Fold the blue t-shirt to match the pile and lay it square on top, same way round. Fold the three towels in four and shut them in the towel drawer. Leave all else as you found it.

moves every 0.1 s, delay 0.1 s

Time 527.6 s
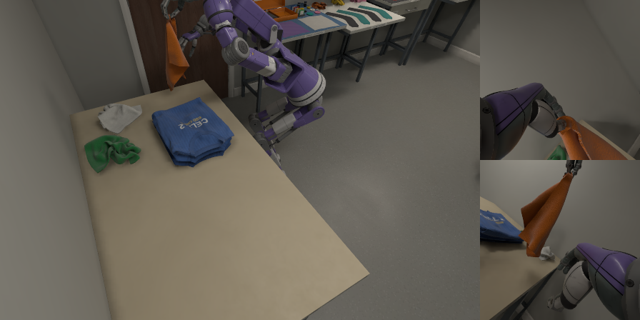C547 R425686636467587463442450435056t514511625i521582626m504583626r487583622e495671731 L424613575454588493587547513002t516457622i520440625m504440625r487445622e497635537

hold
hold
hold
hold
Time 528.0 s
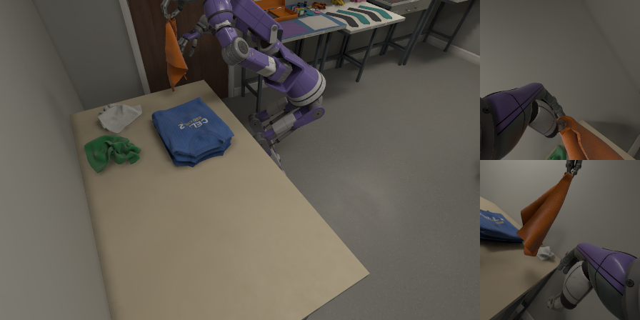C547 R425686636467587463442450435056t514511625i521582626m504583626r487583622e495671731 L424613575454588493587547513002t516457622i520440625m504440625r487445622e497636537

hold
hold
hold
hold
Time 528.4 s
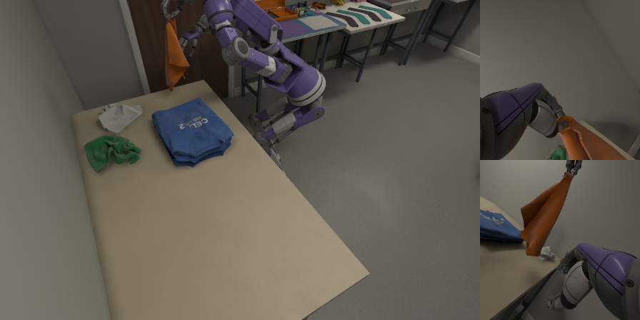C547 R425686636467587463442450435056t514511625i521582626m504583626r487583622e495671731 L424613575454588493587547513002t516457622i520440625m504440625r487445622e497636537

hold
hold
hold
hold
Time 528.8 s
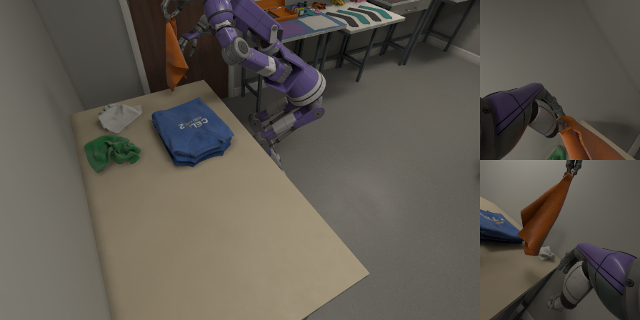C547 R425686636467587463442450435056t514511625i521582626m504583626r487583622e495671731 L424613575454588493587547513002t516457622i520440625m504440625r487445622e497636537

hold
hold
hold
hold
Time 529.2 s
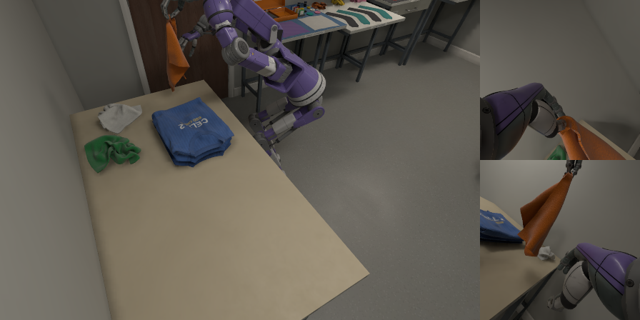C547 R425686636467587463442450435056t514511625i521582626m504583626r487583622e495671731 L424613575454588493587547513002t516457622i520440625m504440625r487445622e497636537

hold
hold
hold
hold
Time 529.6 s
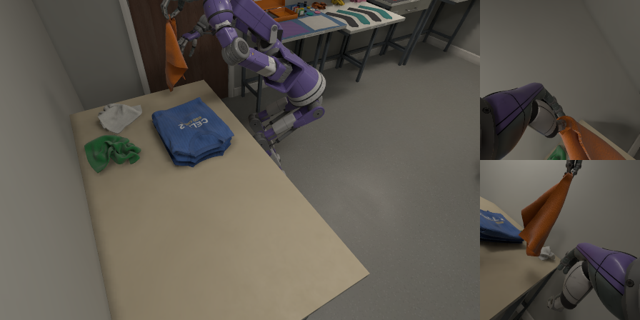C547 R425686636467587463442450435056t514511625i521582626m504583626r487583622e495671731 L424613575454588493587547513002t516457622i520440625m504440625r487445622e497636537

hold
hold
hold
hold
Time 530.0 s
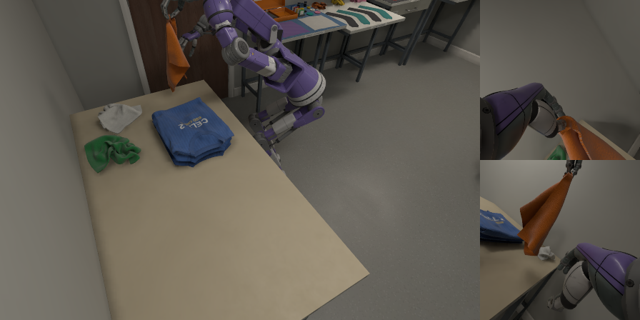C547 R425686636467587463442450435056t514511625i521582626m504583626r487583622e495671731 L424613575454588493587547513002t516457622i520440625m504440625r487445622e497636537

hold
hold
hold
hold
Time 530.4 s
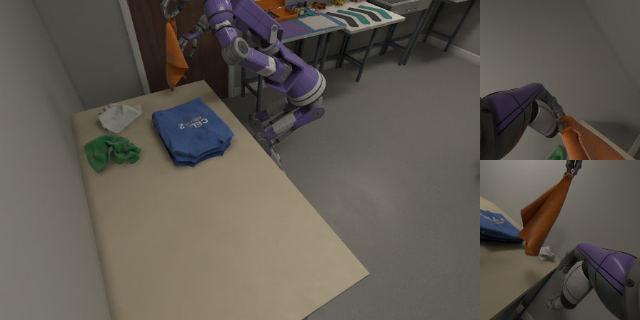C547 R425686636467587463442450435056t514511625i521582626m504583626r487583622e495671731 L424613575454588493587547513002t516457622i520440625m504440625r487445622e497636537

hold
hold
hold
hold
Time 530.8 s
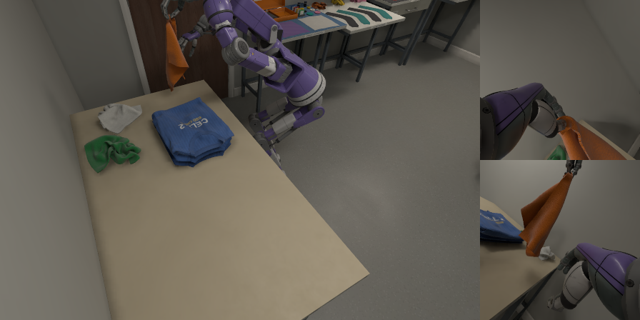C547 R425686636467587463442450435056t514511625i521582626m504583626r487583622e495671731 L424613575454588493587547513002t516457622i520440625m504440625r487445622e497636537

hold
hold
hold
hold
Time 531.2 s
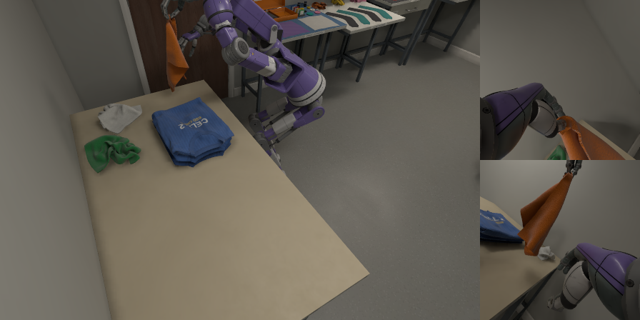C547 R425686636467587463442450435056t514511625i521582626m504583626r487583622e495671731 L424613575454588493587547513002t516457622i520440625m504440625r487445622e497636537

hold
hold
hold
hold
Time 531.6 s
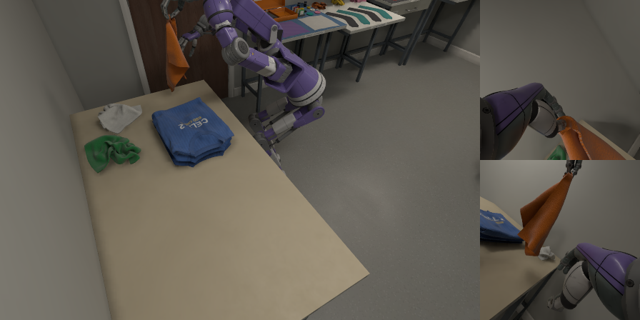C547 R425686636467587463442450435056t514511625i521582626m504583626r487583622e495671731 L424613575454588493587547513002t516457622i520440625m504440625r487445622e497636537

hold
hold
hold
hold
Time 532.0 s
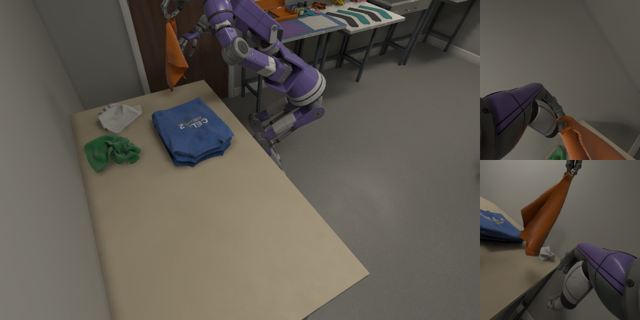C547 R425686636467587463442450435056t514511625i521582626m504583626r487583622e495671731 L424613575454588493587547513002t516457622i520440625m504440625r487445622e497636537

hold
hold
hold
hold
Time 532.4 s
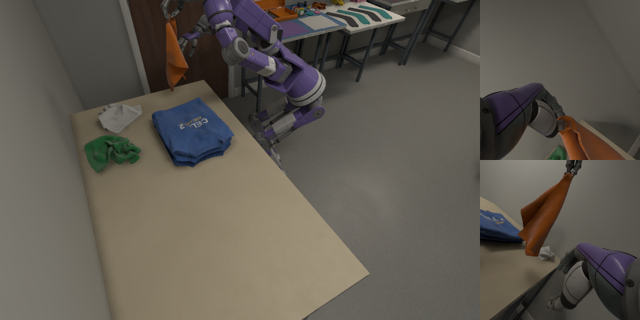C547 R425686636467587463442450435056t514511625i521582626m504583626r487583622e495671731 L424613575454588493587547513002t516457622i520440625m504440625r487445622e497636537

hold
hold
hold
hold
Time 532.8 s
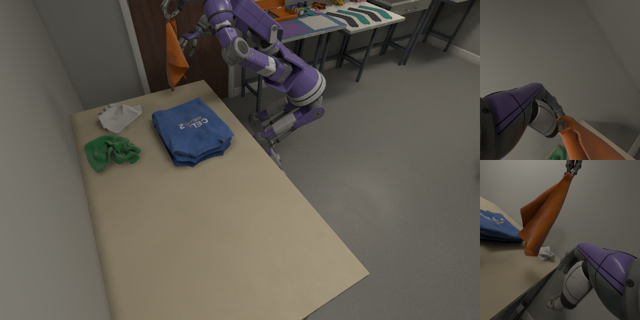C547 R425686636467587463442450435056t514511625i521582626m504583626r487583622e495671731 L424613575454588493587547513002t516457622i520440625m504440625r487445622e497636537

hold
hold
hold
hold
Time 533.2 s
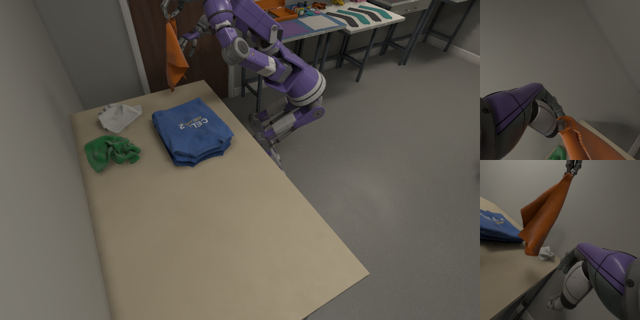C547 R425686636467587463442450435056t514511625i521582626m504583626r487583622e495671731 L424613575454588493587547513002t516457622i520440625m504440625r487445622e497636537

hold
hold
hold
L500500500501499500500
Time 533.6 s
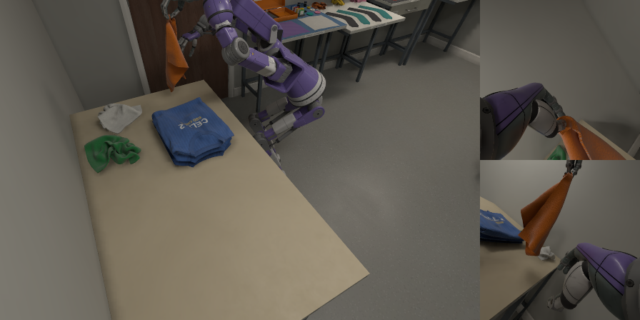C547 R425686636467587463442450435056t514511625i521582626m504583626r487583622e495671731 L424613575454588493587547513002t516457622i520440625m504440625r487445622e497636537

L499500499501498500500
L499500499500496499500
L499501498500495499500
L498501498501493499500
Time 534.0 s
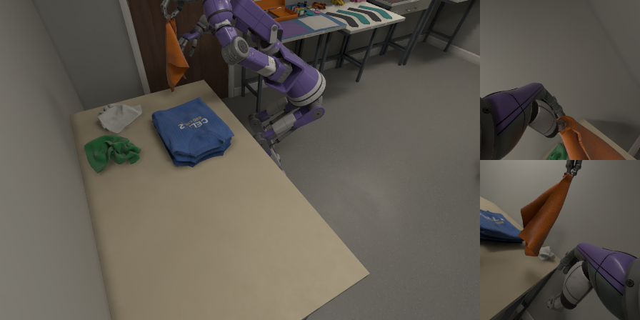C547 R425686636467587463442450435056t514511625i521582626m504583626r487583622e495671731 L424614575455589492587546516002t516457622i520440625m504440625r487445622e497635538

L497501497501491499500
L497502497501490498500
L497502498501489498500
L497502497501489499500
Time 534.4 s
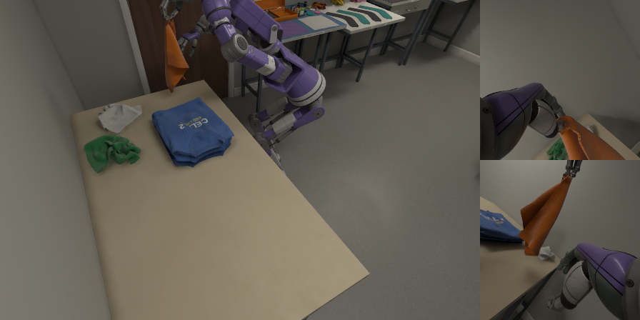C547 R425686636467587463442450435056t514511625i521582626m504583626r487583622e495671731 L423614573458590488585544528002t516457622i520440625m504440625r487445622e496634541

L497503497501488499500
L497503496501488498500
L497503496501488498500
L496502497501489498500
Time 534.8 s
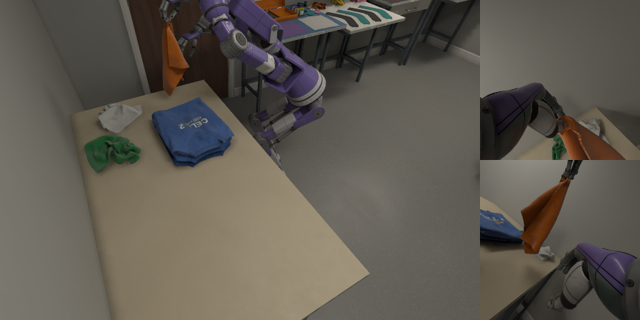C547 R425686636467587463442450435056t514511625i521582626m504583626r487583622e495671731 L422616572462591483581541541002t516457622i520441625m504440625r487445622e495632546

L496502497501489499500
L496502497501488498500
L497503496501488498500
L497503497501489498500
